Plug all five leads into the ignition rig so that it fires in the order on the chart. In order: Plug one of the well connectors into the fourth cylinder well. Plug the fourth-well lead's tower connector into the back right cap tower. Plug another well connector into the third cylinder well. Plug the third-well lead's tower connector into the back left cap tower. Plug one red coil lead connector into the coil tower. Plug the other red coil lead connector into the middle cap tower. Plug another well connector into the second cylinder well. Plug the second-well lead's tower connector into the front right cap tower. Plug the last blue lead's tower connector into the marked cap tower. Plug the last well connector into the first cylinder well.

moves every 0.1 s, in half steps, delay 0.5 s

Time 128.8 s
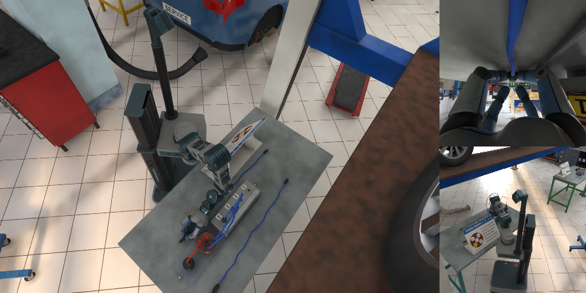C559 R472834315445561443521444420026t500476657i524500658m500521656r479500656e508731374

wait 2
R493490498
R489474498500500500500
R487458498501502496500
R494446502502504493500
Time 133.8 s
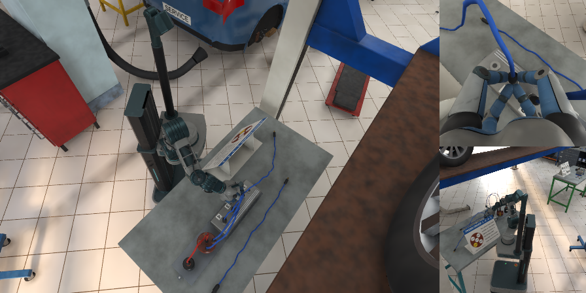C559 R541807358565576502448546428012t500478656i522500656m500509649r491500649e464710394

R500512500
R499516503
R501518502
R501520502
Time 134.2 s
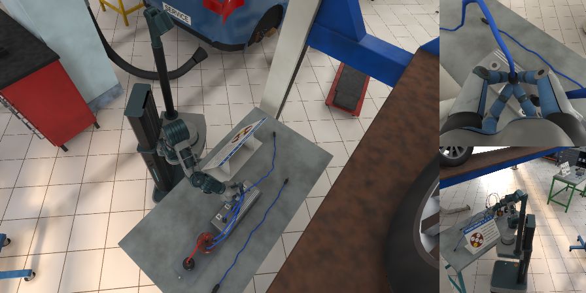C559 R541809358565576502448547428012t500478656i522500656m500509649r491500649e464711392

R501520502
R499522503
R501522502
R499524503
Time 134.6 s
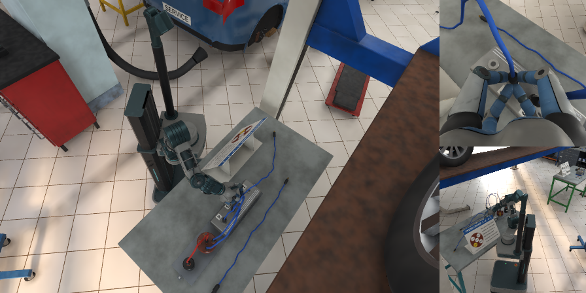C559 R540812358565576502448547428012t500478656i523500656m500509649r491500649e465712391

R499526503
R501524502
R501520502
R501518502
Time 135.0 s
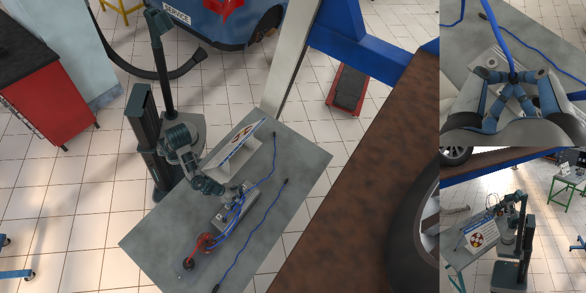C559 R541815357566575502449547428012t500478656i523500656m500509649r491500649e466713389

R501516502
hold
R499512503
hold
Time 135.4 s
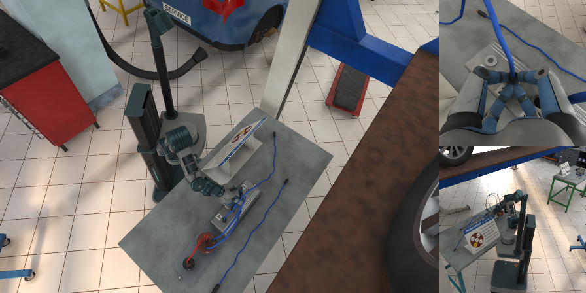C559 R541819358566575502449547428012t500478655i523500656m500509649r491500649e468715387

hold
hold
hold
hold
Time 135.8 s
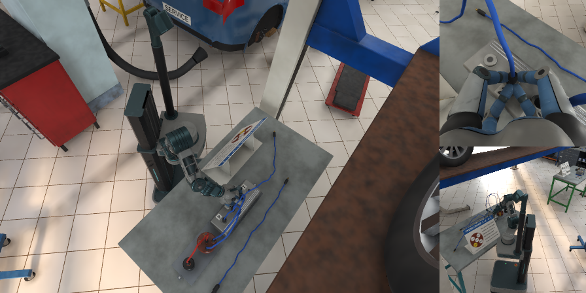C559 R541820358566575502449547428012t500478655i523500656m500509649r491500649e468715385

hold
hold
hold
R501508502
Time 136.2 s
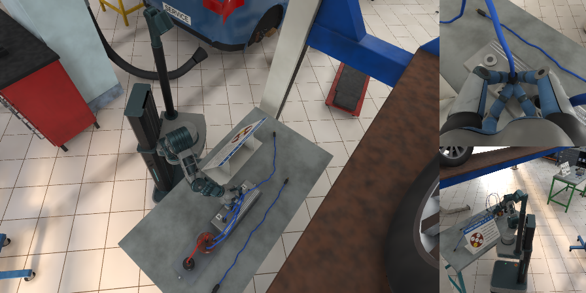C559 R541820358567575502449547428012t500478655i523500656m500509649r491500649e468715385

R501504502
R499500503
R499498503
hold
R501498502
hold
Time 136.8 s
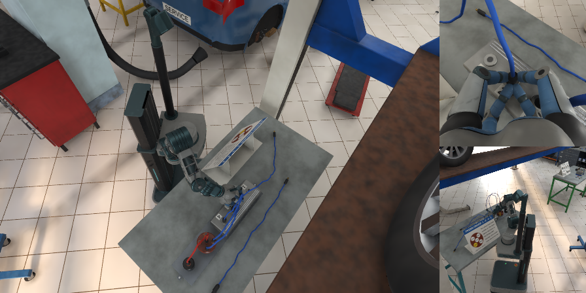C559 R541820358566575502449547428012t500478655i523500656m500509649r491500649e468715386

hold
R500500500t500523487i464500476m500482487r518500487
Rt500511495i480500489m500497498r503500498
Rt500496500i501500499m500515506r484500506
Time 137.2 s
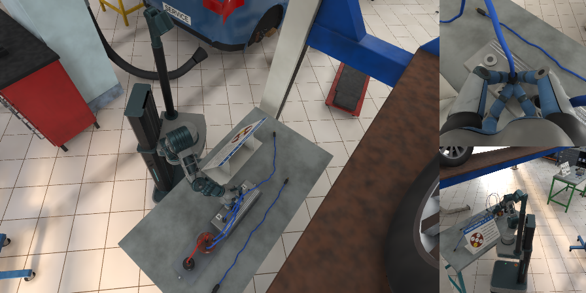C559 R541819358565576502448547428012t500478655i523500656m500509649r491500649e468715386

R498500501t500491502i508500501m500522508r478500508
R498498501t500491502i509500502
R494498502500502500500t500492501i508500501
R489500504t500498501i504500501m500509503r491500503
R486502507t500501500i501500500m500509502r491500502
R482500509499500503500i499500500m500510502r491500502
R476498511498500505500m500509502r491500502
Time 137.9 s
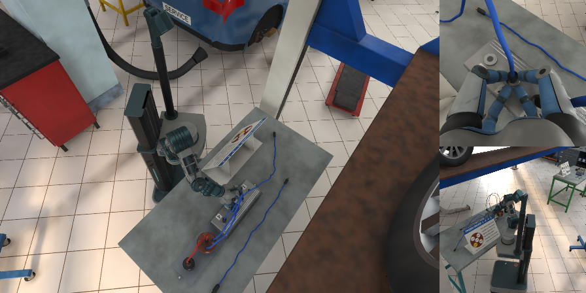C559 R540820358565576502448547428028t500473656i526500656m500520654r480500654e468715386

R472496512494492508500m500508502
R469494513491484512500i499500500r494500502
R467494520491484512500m500503501
R468494529494486508500m500498500r502500500
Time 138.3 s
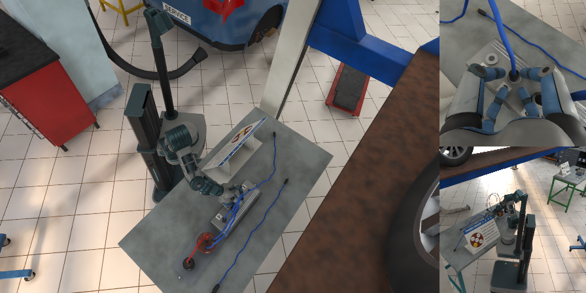C559 R539818358566575501448547429041t500468658i533500658m500528656r472500656e467714388

R466492536502486506500m500496499r504500499
R464494536508486506500m500496499r504500499
R476496523508492504500m500497499r503500499
hold
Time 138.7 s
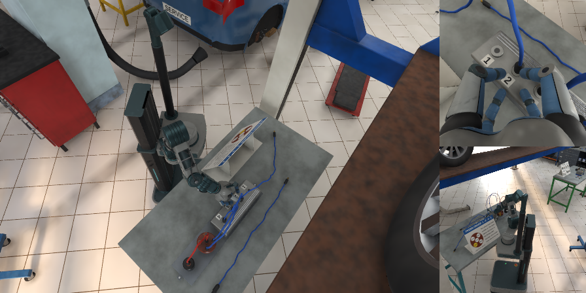C559 R533817361562579502450541424048t500468658i532500658m500536658r465500658e463712392

hold
hold
R498488507500498500500
R498474513497494499500
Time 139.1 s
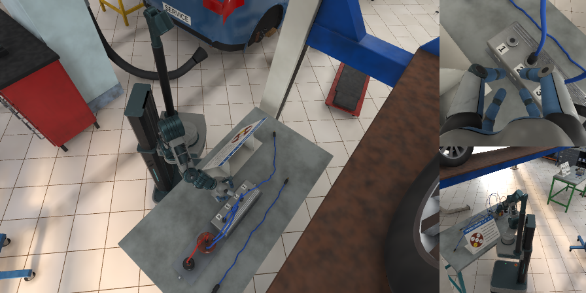C559 R526816368557582508456539419046t500468658i532500658m500533658r467500658e459710397

R506458517492490496500
R520444514489484493500
R534428513485478493500e481494536
R543416514482472492500
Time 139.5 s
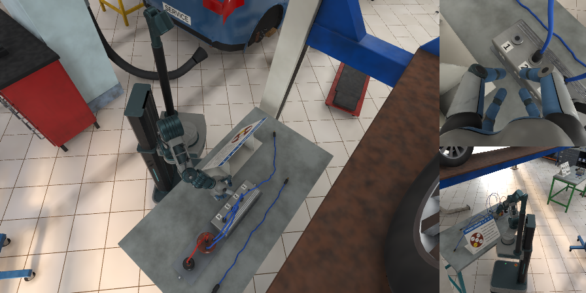C559 R525816369557582510456540419045t500468658i532500658m500532657r468500657e458710397

R548408517480468490500
R555408518477466489500
R559418521474464488500
R559430523471460485500
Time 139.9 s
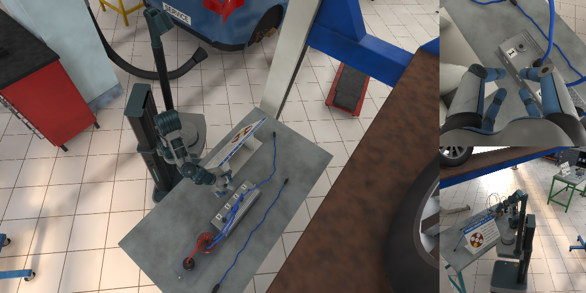C559 R526807372558581510463537414045t500468658i531500658m500532657r468500657e455708404

R561446527467456486500
R561458529465454485500
R561466533465454485500
R559470534465454485500
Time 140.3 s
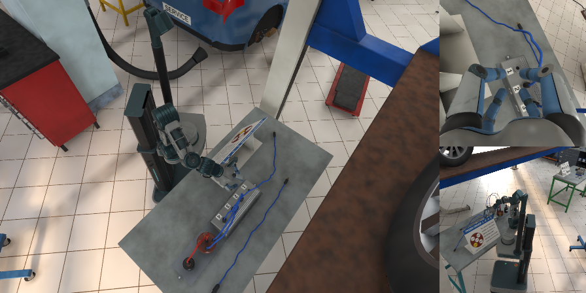C559 R537789375561579511486524404045t500468658i531500658m500532657r468500657e452707411

R558476537465454485500
R557480539465454485500
R555482542463452486500
R556486544464452488500
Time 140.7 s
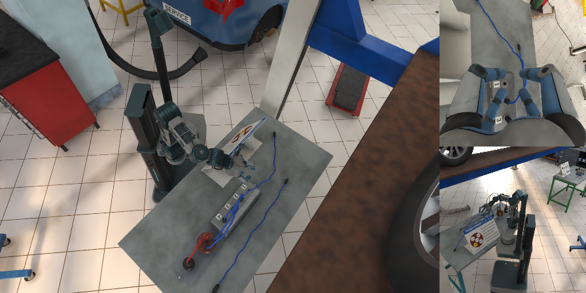C559 R549776381565575513518501402045t500468658i532500658m500532657r468500657e455706412

R556488544464454488500
R555490546466454487500
R552492549466452487500
R550494550466452487500
